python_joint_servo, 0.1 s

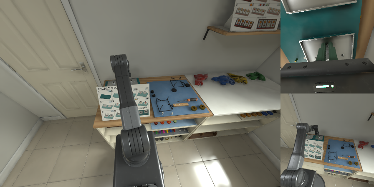R joints -9 72 40 0 68 97, 773 46 71, 0 0 -100, 100 3 0, 8. Torso joints 536. Base. Head -6 46. Camera -86 -8 759, 69 -8 -72, -11 -99 0
arm.servo_j([-0.155, 1.259, 0.691, 0.002, 1.191, 1.691])
arm.gripper.move(0.008)
torso.move(0.536)
base.move(0.000, 0.000, 0.000)
head.move(-0.108, 0.802)

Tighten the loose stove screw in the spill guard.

arm.servo_j([-0.154, 1.258, 0.692, 0.003, 1.191, 2.213])
arm.gripper.move(0.000)
